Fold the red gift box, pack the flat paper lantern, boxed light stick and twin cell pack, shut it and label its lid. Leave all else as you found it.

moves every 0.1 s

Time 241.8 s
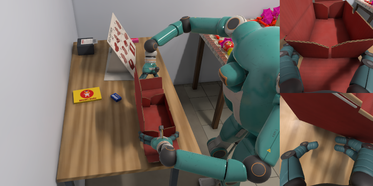C538 R513708529497586449419468451038t500472629i512528630m488527630e568652610 L519715454487543589599504513126t500594633i512423642m488425645e598683383

R492487476492459535500i500499501
R492488471494460538500
R494491466499462539500e496509493 Li500522508m500515505
R496495465504467540500e492506491
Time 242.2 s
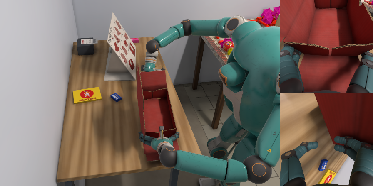C538 R509703518485576437484435426037t500472629i512526631m488527630e569656609 L519715454487543589599504513126t500594633i512423643m488427646e599683383

R499499466509474537500e491505489
R504505468513481531500i500505501 Lt500468516i500513505m500521506
R507513471516490523500i500507503m500502500
R509521476518497516500i500509505m500505501
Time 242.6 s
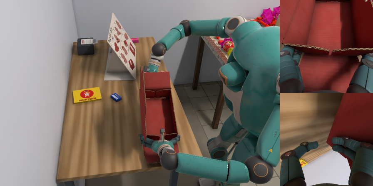C538 R507701511468573439533448421031t500472630i512520626m488521629e567657608 L519716450487544589599506512126t500595633i512422643m488427646e600683382

R499500499500500499500t500502500i500509506m500506502e500500500 L499500500500500500500
R498495500495500495500i500511507m500509502
Ri500511506m500505501
Rm500501500 L499501504m500524506
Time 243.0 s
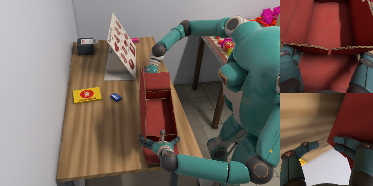C538 R506701511469571437534447423034t500474630i512523631m488527631e568657608 L519716449488544589599507510126t500593634i512421642m488426646e600682382

Ri500509503m500498500
R502502497502501500500
R504503498501504497500
R506504500500507492500i500508502
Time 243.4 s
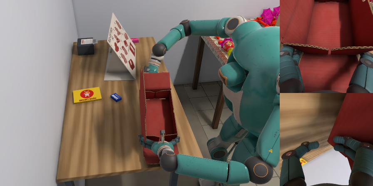C538 R507700511468572439532447421034t500474630i512524632m488525631e568656608 L519716449488544589599507510126t500593634i512421642m488426646e599682382

R509505503498510487500i500508501 Lt500471513i500516506
R511506505497514484500i500508501
R512505507497516482500
R512504507496515481500i500505500
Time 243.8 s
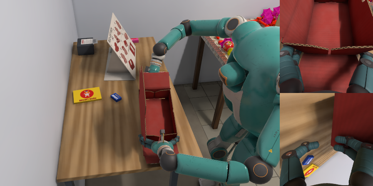C538 R511702514474576440504439421036t500474630i512529632m488525631e569657609 L519716450487544589599507511126t500592635i512421642m488426646e599682382

R512504507496515481500i500503500
R512504507496516481500i500501500 L500501501500499499500
R511504508498516482500i500500499 Lt500473513i500517507m500526506
R509505509499516483500i500499499
